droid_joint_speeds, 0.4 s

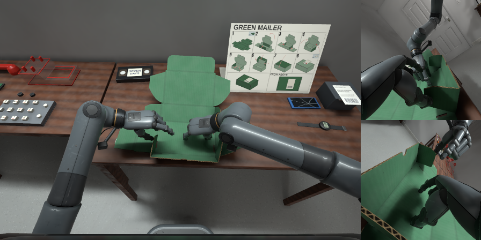R joints 26 51 -55 115 56 -44 -30, 481 -63 20, 22 1 -98, 12 99 4, 45, tips 15 4 123, 27 87 125, 6 44 70, -13 41 62. L joints 0 15 -6 115 78 -83 -63, 448 71 98, 7 -50 -86, -7 86 -51, 47, tips 17 -3 123, 27 -90 125, 6 -44 75, -13 -40 67. Torso joints 673. Base. Head 0 54. Camera 119 0 638, 58 0 -81, 0 -100 0

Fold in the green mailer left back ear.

[0.00, 0.00, 0.00, 0.00, 0.00, 0.00, 0.00, 0.51, 0.000, 0.000, 0.000, 0.000, 0.000, 0.000, 0.000, -0.001, 0.004, 0.000, -0.002, 0.003, 0.12, 0.00, 0.24, -0.32, 0.21, 0.00, -0.48, 0.50, 0.000, 0.000, 0.000, 0.000, 0.000, 0.000, 0.000, 0.000, 0.000, 0.000, 0.000, 0.000, 0.000, 0.000, 0.000, 0.000, 0.00, 0.00]
